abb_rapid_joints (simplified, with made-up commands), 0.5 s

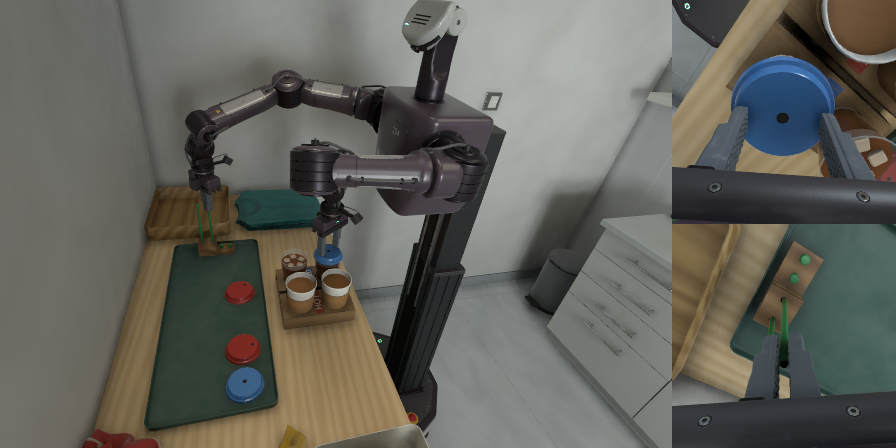R joints 97 25 -123 55 -69 22 86, 622 -272 193, -1 0 -100, -58 82 0, 7. L joints 92 -1 -111 115 -70 -6 150, 262 -43 161, 0 1 -100, 82 58 0, 56. Torso joints 838. Base. Camera 515 817 838, -25 -80 -55, -97 24 9
T_ROB_R: MoveAbsJ [97.2,25.3,-122.6,54.7,-69.0,22.1,86.3], v10, fine, tool0;
T_ROB_R: g_MoveTo 7.1;
T_ROB_L: MoveAbsJ [92.5,-1.1,-110.6,115.5,-70.5,-6.5,150.4], v10, fine, tool0;
T_ROB_L: g_MoveTo 56.5;
Set_torso [837.7];
Set_base [0.0,0.0,0.0];

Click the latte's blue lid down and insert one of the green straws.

T_ROB_R: MoveAbsJ [100.7,26.2,-121.6,56.4,-72.6,22.7,85.7], v80, fine, tool0;
T_ROB_R: g_MoveTo 8.2;
T_ROB_L: MoveAbsJ [94.4,3.9,-108.4,106.3,-71.6,-1.2,149.0], v200, fine, tool0;
Set_torso [838.9];
Set_base [0.0,0.1,0.0];
